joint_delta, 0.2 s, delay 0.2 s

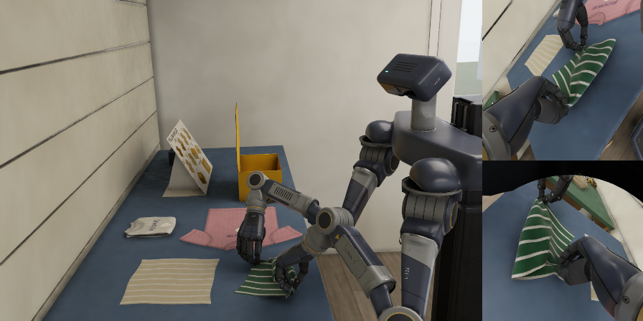R joints -46 63 77 92 -23 -115 -102, 482 -79 27, 1 5 -100, 25 97 5, 1, tips 15 43 122, 21 59 124, 4 60 125, -12 56 121, -28 58 109. L joints 55 54 -85 130 40 -86 37, 388 107 47, 0 0 -100, -90 43 0, 0, tips 15 -42 123, 21 -57 125, 4 -56 125, -13 -52 121, -27 -54 109. Torso joints 475. Base. Camera 487 1208 728, 2 -96 -29, -100 -1 -4

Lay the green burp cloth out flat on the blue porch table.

R499509505501488501494499t501505498i499496499m500498499r500501500l500500500 L519493478505489510496512t500509501i500495500m500495500r500491500l500492500 B500500500
